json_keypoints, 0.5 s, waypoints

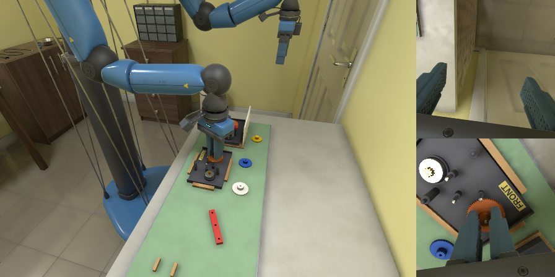R 479 -192 890, 0 0 -100, -91 42 0, 15. L 595 226 1061, 0 0 -100, 0 100 0, 94. Base. Camera 643 -655 1312, -30 74 -60, 93 36 -2
{"right": {"points": [479.6, -191.4, 1009.7, 495.3, -199.3, 889.7, 463.5, -184.6, 889.7]}, "left": {"points": [595.4, 225.9, 1180.7, 595.4, 282.9, 1060.7, 595.4, 168.9, 1060.7]}, "base": [0.0, 0.0, 0.000]}

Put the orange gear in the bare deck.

{"right": {"points": [478.7, -191.4, 1009.4, 501.3, -202.4, 889.4, 455.9, -181.4, 889.4]}, "left": {"points": [595.4, 225.8, 1180.7, 595.4, 282.8, 1060.7, 595.4, 168.8, 1060.7]}, "base": [0.1, 0.1, 0.000]}
